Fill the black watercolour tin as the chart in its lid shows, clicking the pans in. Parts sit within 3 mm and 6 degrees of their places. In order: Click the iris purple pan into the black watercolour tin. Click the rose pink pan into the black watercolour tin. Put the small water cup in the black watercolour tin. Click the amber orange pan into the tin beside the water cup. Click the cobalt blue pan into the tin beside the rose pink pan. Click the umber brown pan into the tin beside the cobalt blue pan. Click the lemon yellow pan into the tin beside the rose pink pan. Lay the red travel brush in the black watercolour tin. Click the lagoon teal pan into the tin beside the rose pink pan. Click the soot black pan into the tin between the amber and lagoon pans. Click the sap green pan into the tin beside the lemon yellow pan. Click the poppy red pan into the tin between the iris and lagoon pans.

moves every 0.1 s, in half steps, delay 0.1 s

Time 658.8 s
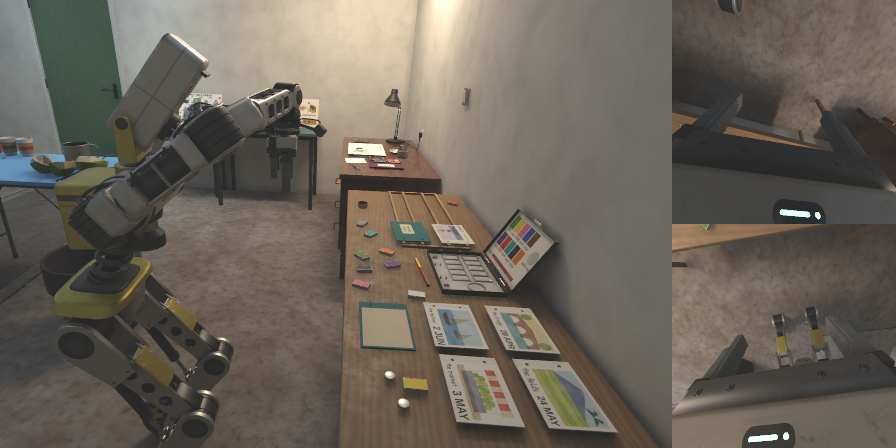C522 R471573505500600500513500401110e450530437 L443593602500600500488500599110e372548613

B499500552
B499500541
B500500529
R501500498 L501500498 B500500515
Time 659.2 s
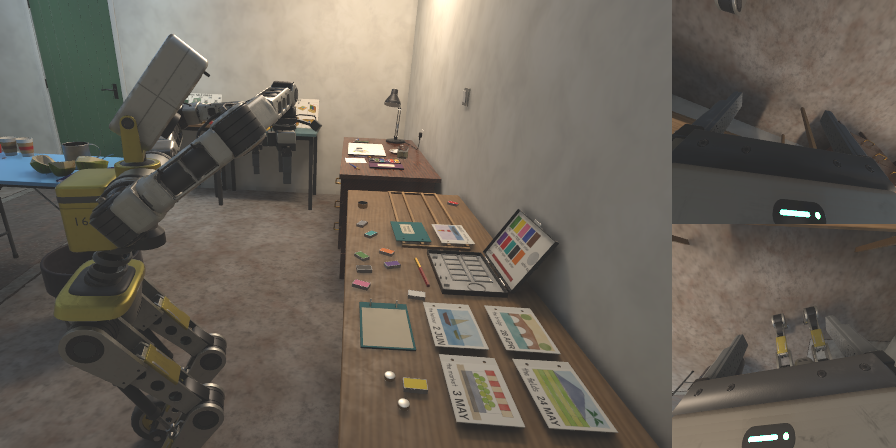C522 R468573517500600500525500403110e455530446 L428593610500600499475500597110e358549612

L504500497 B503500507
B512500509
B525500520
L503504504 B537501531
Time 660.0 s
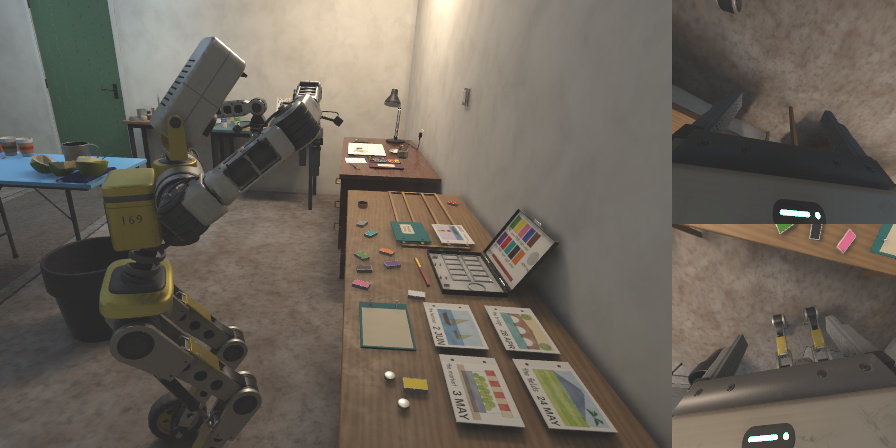C522 R488572543500600500542500409110e489530472 L432593627500600500458500591110e361548617

B561503551
B557503548
B551502543
B541502535
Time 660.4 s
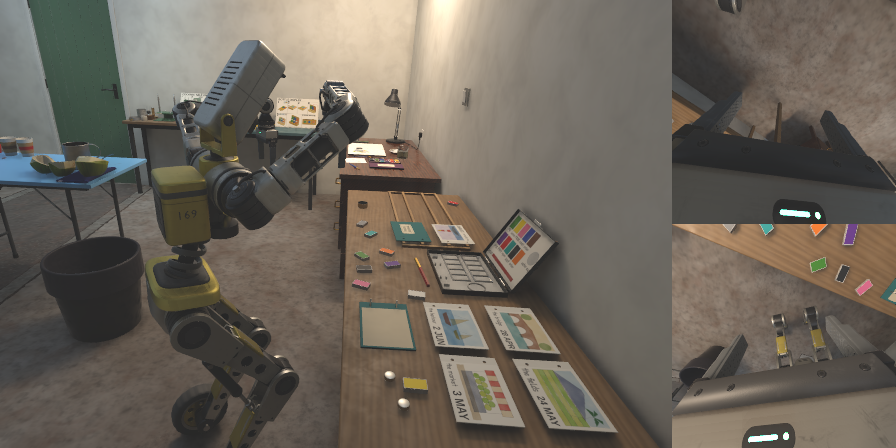C522 R503573568500600500555500416110e514530498 L435593643500600499445500584110e366548622

L498500499 B530501525
B518500515
R499498497 L501498498 B507500504
B504500492
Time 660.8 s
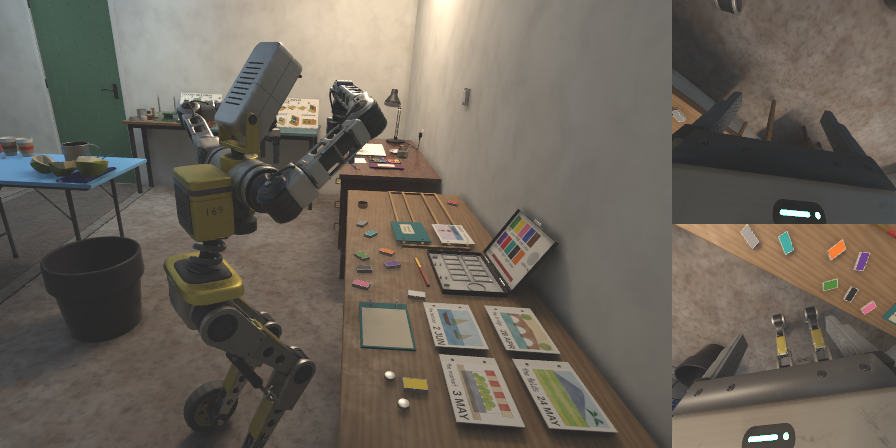C522 R507573578500600500559500419110e522530508 L435593649500600499441500581110e368548625

B510500480
B519499468
B526499457
R503502499 L503502499 B531499448
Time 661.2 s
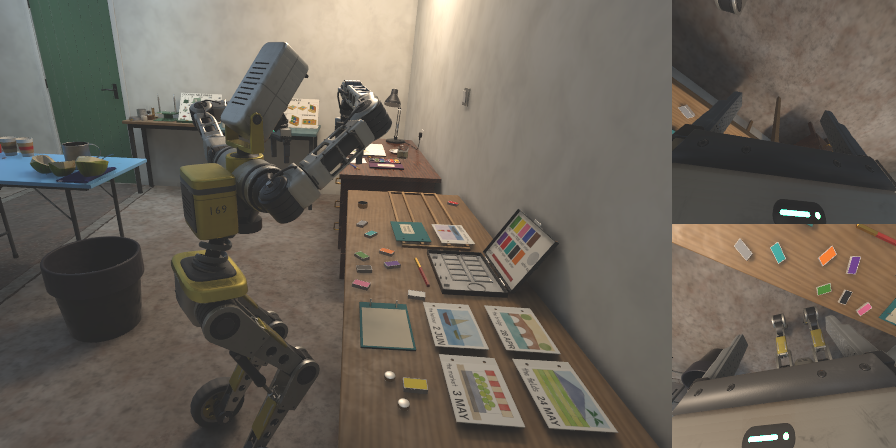C522 R518572574500600500552500414110e527530504 L453593652500600500449500586110e384548634

R501500498 L503500499 B536498439
B540497432
B543497428
R501500498 L501500498 B544497425
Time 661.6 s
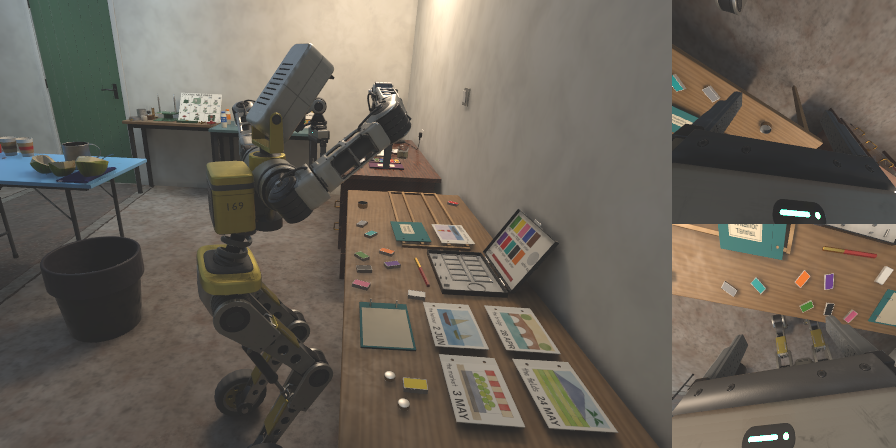C522 R543573563500600500533500406110e537530492 L496593652500600500467500594110e425548649

B544497424
B543497426
B541497430
B538498435
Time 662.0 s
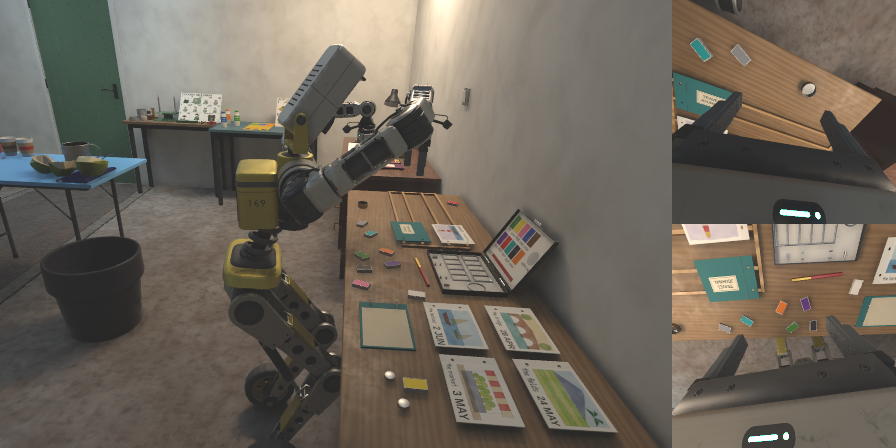C522 R568573545500600500511500401110e546530477 L542593643499600500489500599110e472547655

B534498441
B529499450
B523499461
B516499472
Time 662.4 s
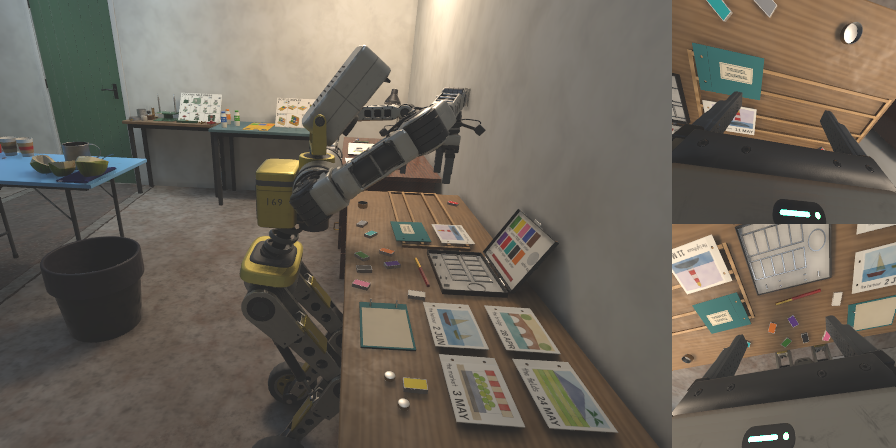C522 R583573530500600500495500400110e550530466 L572593630499600500505500600110e505547654

L496500503 B509500484
R498500503
L498500503
hold
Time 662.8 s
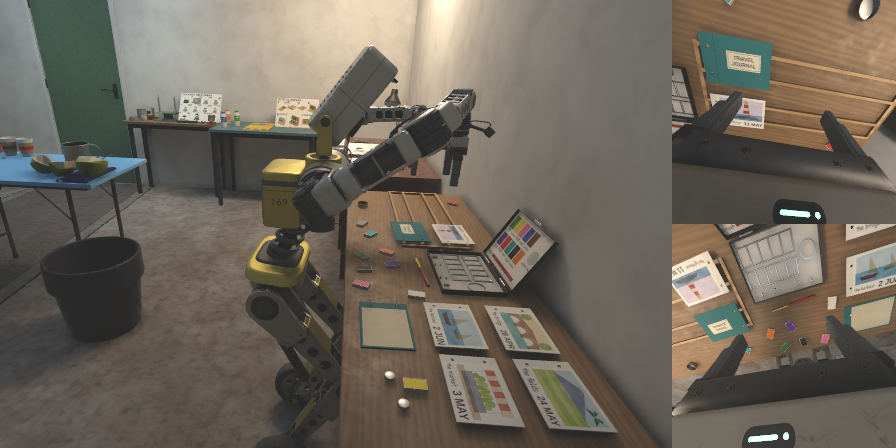C522 R585573527500600500493500400110e551530465 L577593628500600500508500600110e510548653

hold
hold
hold
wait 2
L496504503
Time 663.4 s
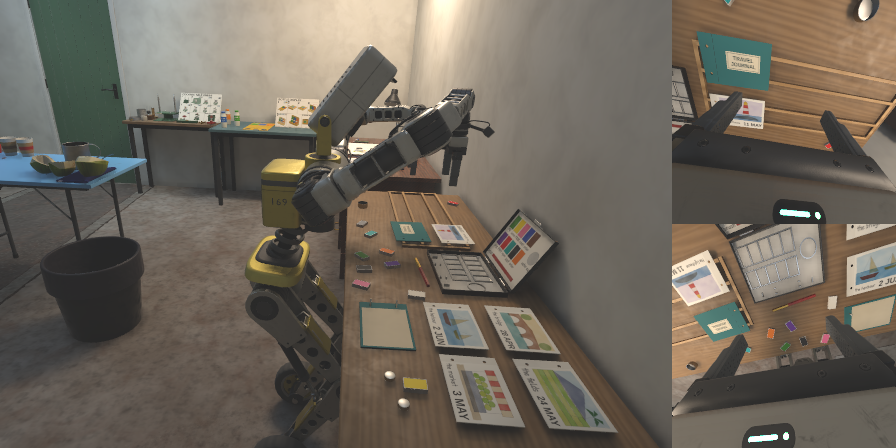C522 R585573527500600500493500400110e551530465 L577593628500600500508500600110e510548653

L493510508
L490516510497498501500e491520509
L487522511e488524509
L485526510497500501500e487532511
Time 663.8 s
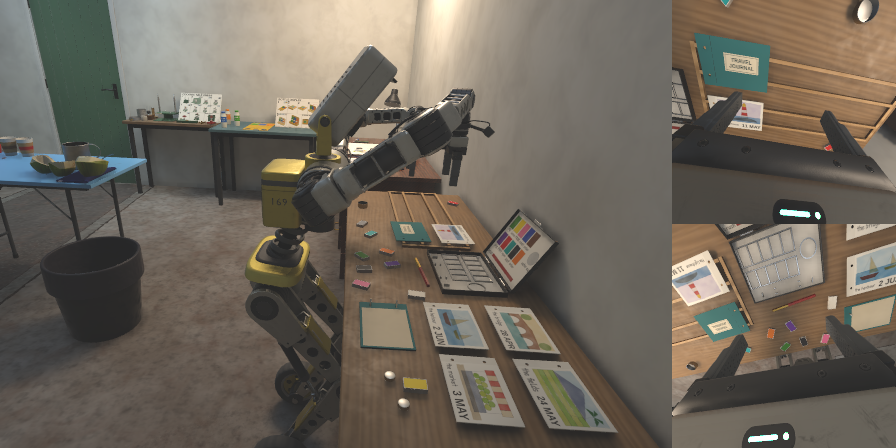C522 R585573527500600500493500400110e551530465 L575595629499600499507501600110e509551654

L485532506495502502500
L488536500495504502500
L491540492495508502500e501548510
L493540484495510502500e507552508
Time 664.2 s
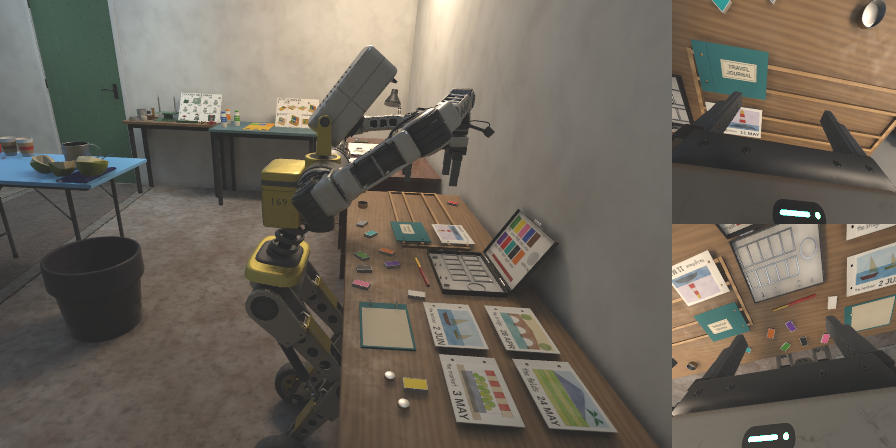C522 R585573527500600500493500400110e551530465 L572602630499600495508505600110e506559657

L498540476496514503500e515554506
L502538467497518501500e526552503
L505534462497520501500e530550501
Re500498500 L510528458500520500500e534542496
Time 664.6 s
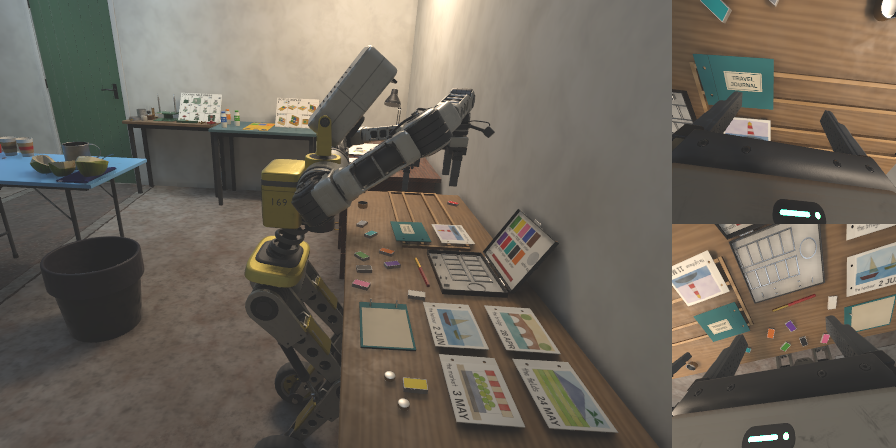C522 R585573527500600500493500400110e551531465 L572611624497600492521508597110e511573658

L513522457504522497500
L516516452505524496500
L514512455504522497500e542520491
L512508463505520496500e533510491
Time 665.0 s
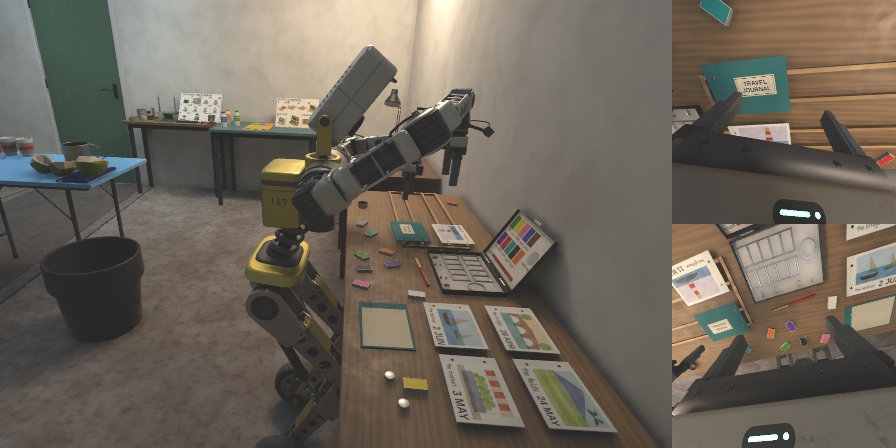C522 R585573527500600500493500400110e551530465 L575616614497600495537506593110e520580656

L510502469505516496500e530504492
L508502474505514498500e528504491
L507500483504510497500
L503502490502506497500
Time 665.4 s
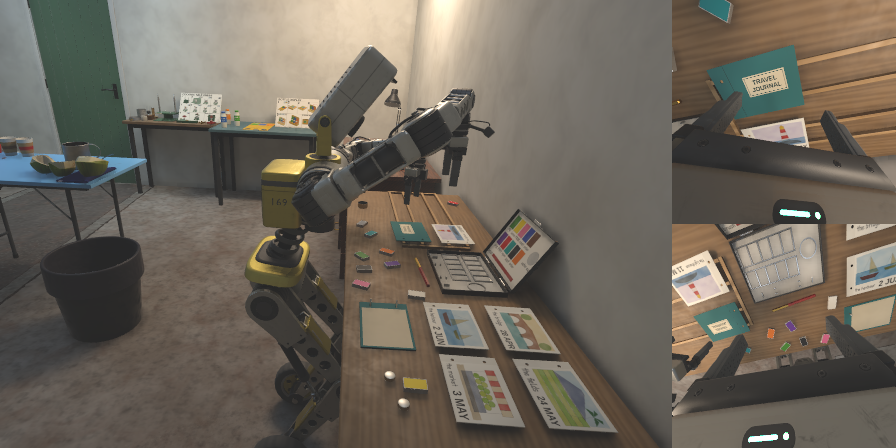C522 R585572527500600500493500400110e551530465 L577616608499600499548501588110e525581654

L500500496
hold
hold
R496500479500506500500 L493504480500504500460
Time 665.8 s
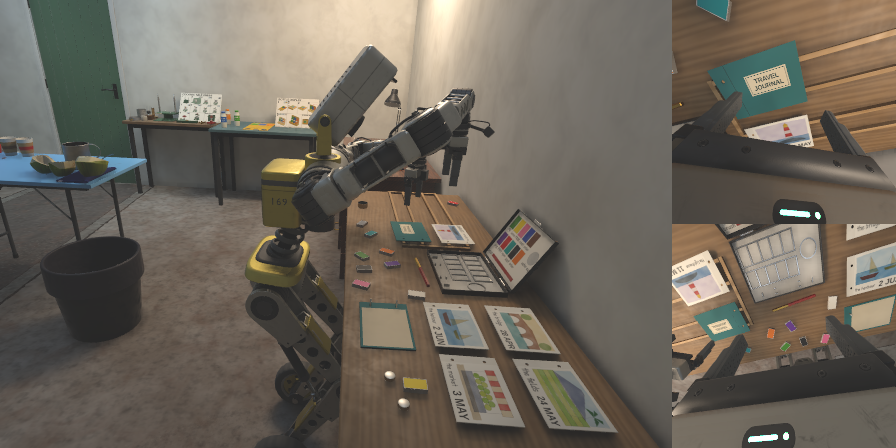C522 R585573527500600500493500400110e551530465 L577616607501600500549500587110e526581654

R489500455500512500500 L487510458500508500460
R483500428500518500500 L478514433502514501460
R478500412500526500500 L473516418499520502488
R478500405500532500500e461498414 L470518410499524502500e557522468
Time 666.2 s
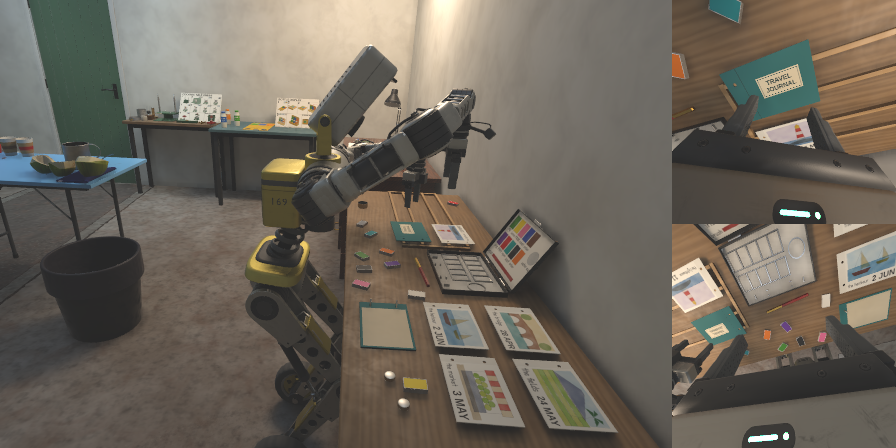C522 R582573516500600500482500402110e547530451 L573619596500600500556500583065e533585651

R476498404500536500500e455500417 L468518406500526500500e563514462
R474498403499538502500e453506421 L468518406500528500500e566502457
R475500401499538502500e448510425 L470518407500530500500e570496450
R477500402500538500500e446514428 L470518407500530500500e569492442
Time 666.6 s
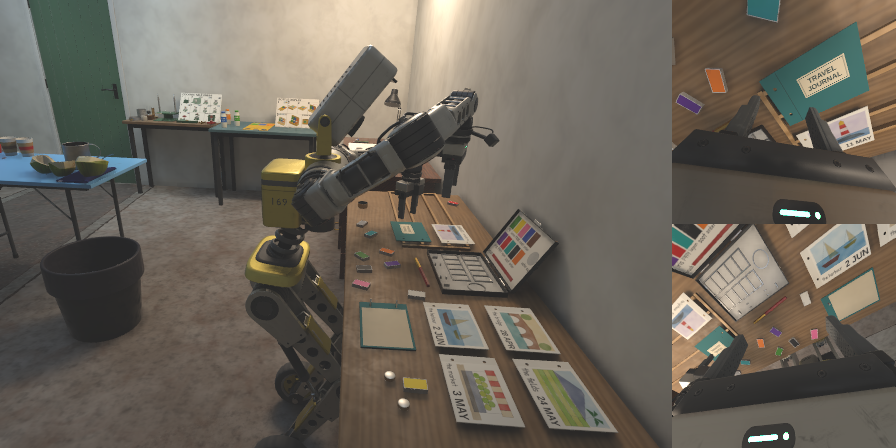C522 R577573497500600500459500409110e539531437 L567622578500600500570500571065e544587644

R477500402500538500500e446518433 L470518407497530501500e569500431
R477500402499538502500e444522436 L470518407497530501500e566498423
R477500402499538502500 L469520409500528500500e564494414
R475500401498536499500 L469520409500526500500e557500406
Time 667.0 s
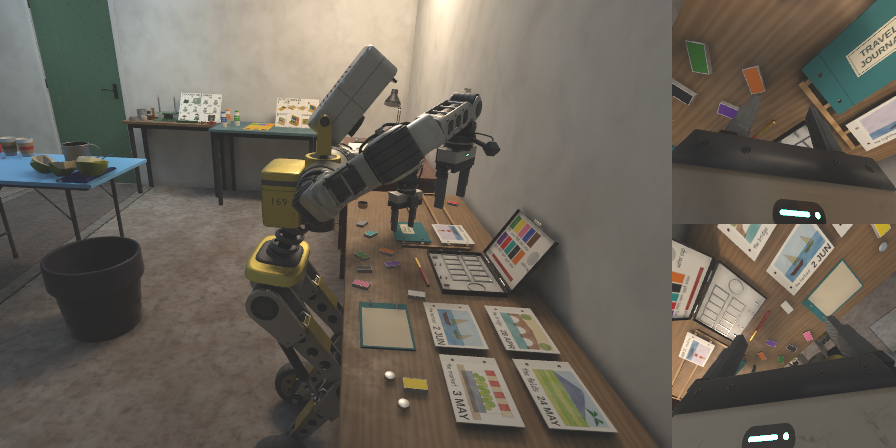C522 R572573475500600501434500425110e527535421 L561627558500600500585500553065e560586629

R476500404498534499500 L469520409499526502500
R479498415499528502500 L470524414500522500500
R482500426499522502500 L474528424498518499500
R486500444500516500500 L482530446497512501500
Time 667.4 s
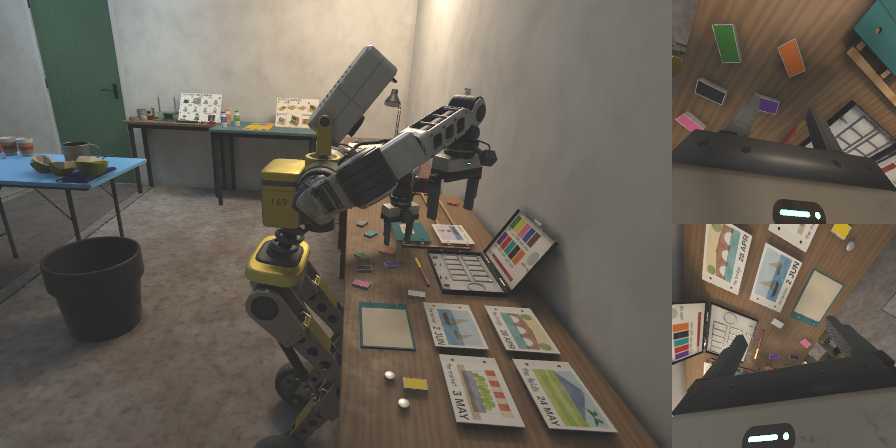C522 R567573455500600500417500444110e515542411 L554631538500600501593500536065e571588607

R491500463500510500500 L490532469
R496498482 L496526486
L500516496
L500510500
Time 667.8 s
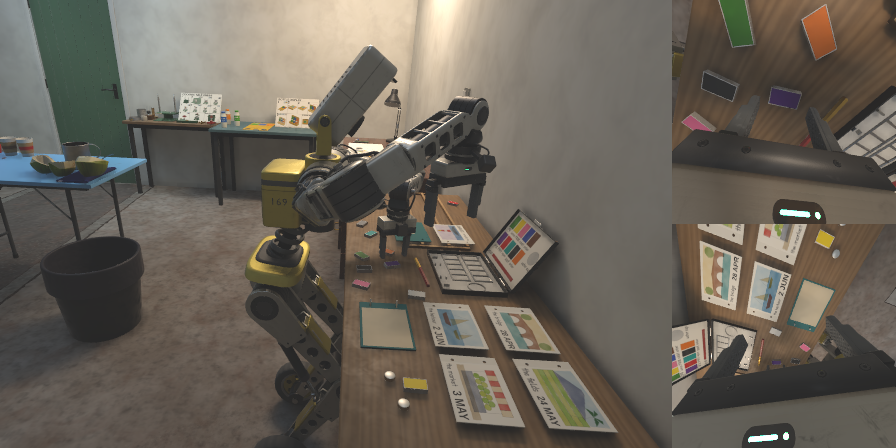C522 R565573446500600501413500451110e511547407 L551638530500600500595500531065e572592598

hold
hold
L500500500
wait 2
L501512503
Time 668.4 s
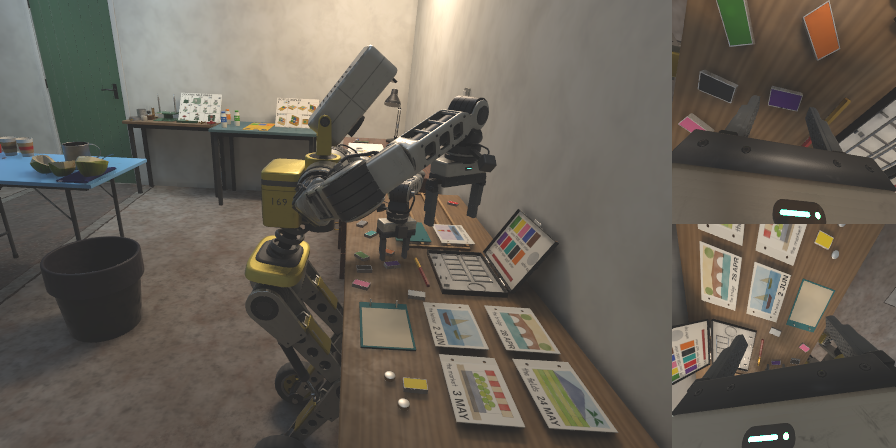C522 R565572446500600500413500451110e511546407 L551639530500600500595500531065e572593599

L500522504500502500500
L500526504
L499522502
L500514500
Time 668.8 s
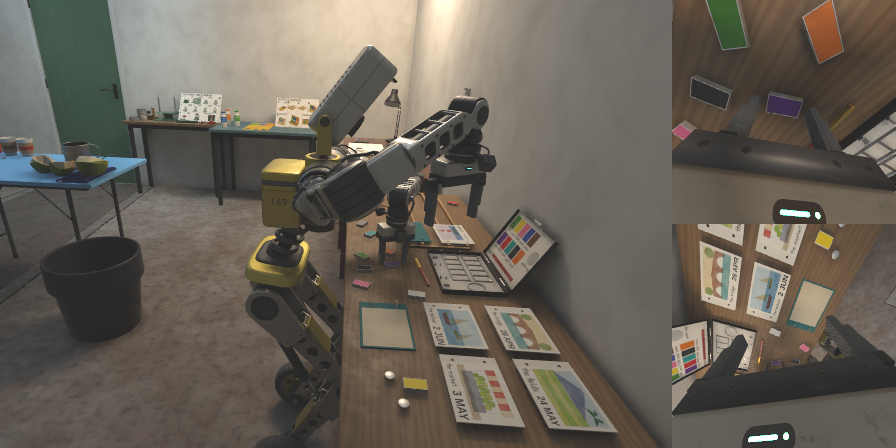C522 R565572446500600500413500451110e511546407 L551644531500600500595500531065e571594600

L500508500
hold
hold
L500500500501500498465
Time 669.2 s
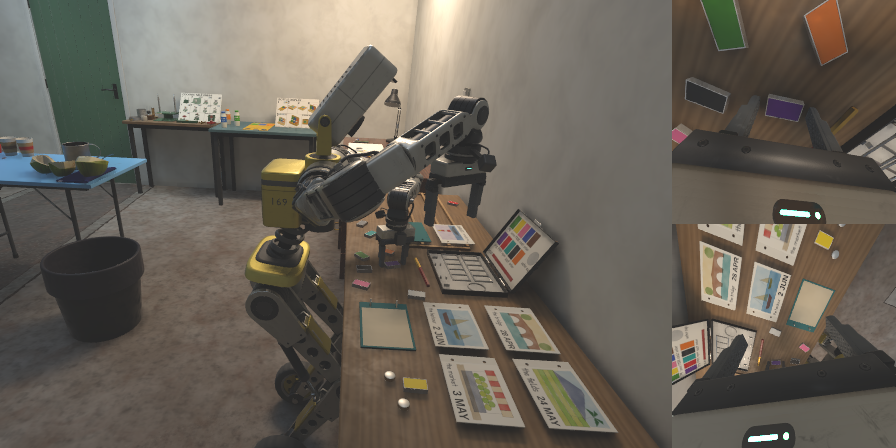C522 R565572446500600500413500451110e511546407 L551645531500600500595500531065e571596600

hold
L500498500500500500500
hold
L500496500500500500490
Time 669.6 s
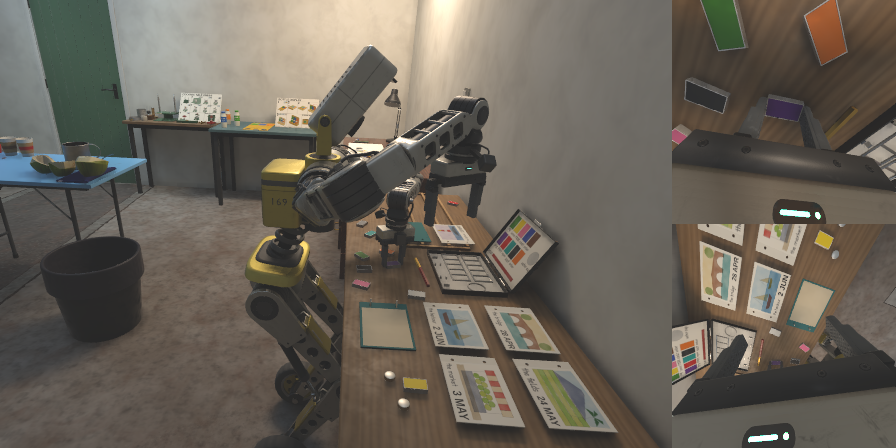C522 R565572446500600500413500451110e511546407 L551645531500600500595500531046e571595600

L500478500500500500490
L506458501500502500490
L527442508500506500500
L551438519500512500500
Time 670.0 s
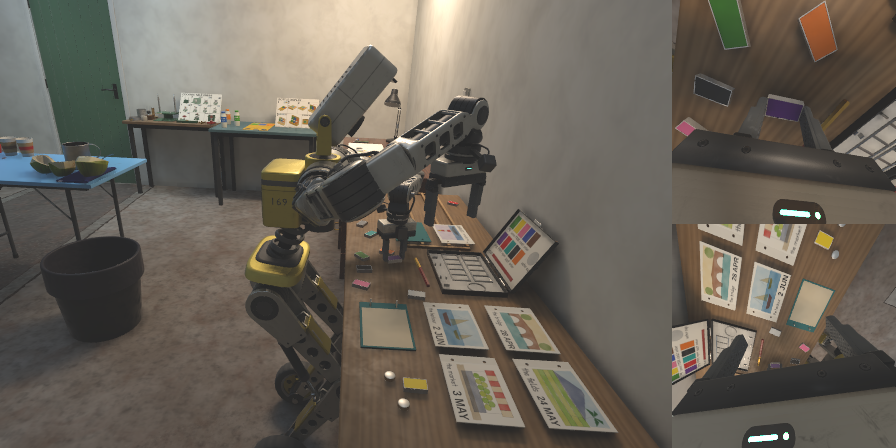C522 R565573446500600500413500451110e511546407 L554637531500600500596500529046e572591601

L574456528500516500500
L590480532500518500500
L598494534500520500500
L597498536501520498500
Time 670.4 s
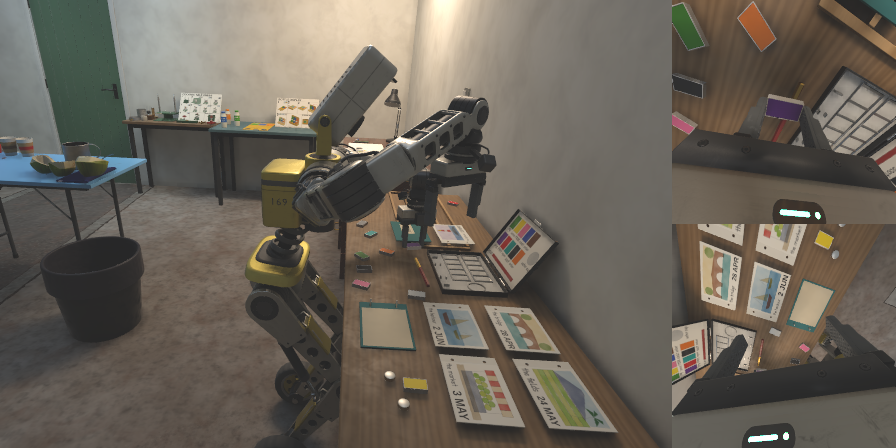C522 R565573446500600500413500451110e511546407 L572631538499600500599501515046e570586610

L597500536501520498500
L596502533501518498500
L592506533501516498500
L582512530501514498500
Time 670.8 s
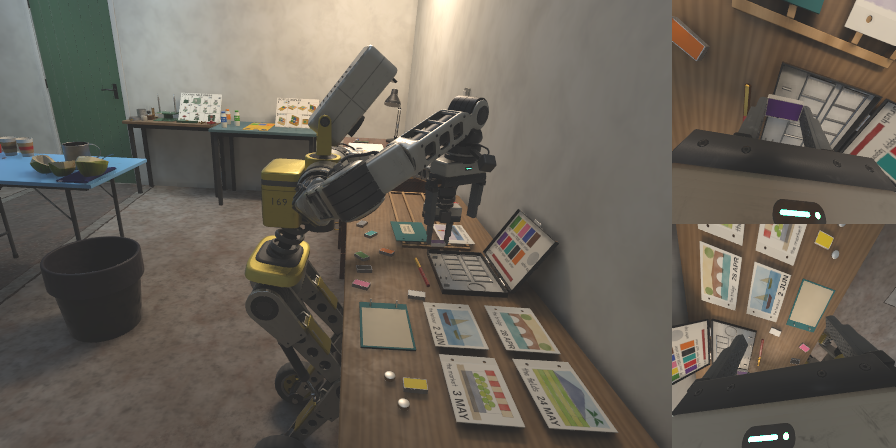C522 R565572446500600500413500451110e511546407 L593631546500600500600500502046e569585613

L559522522500510500500
L536528513
L518524505
L504516500e500500500
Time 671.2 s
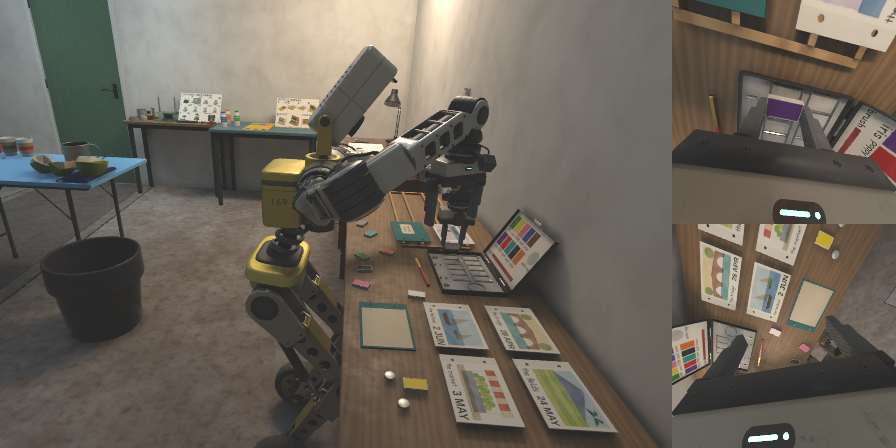C522 R565572446500600500413500451110e511546407 L602636549499600500600501498046e569586613

L498510499
L498504499
hold
hold
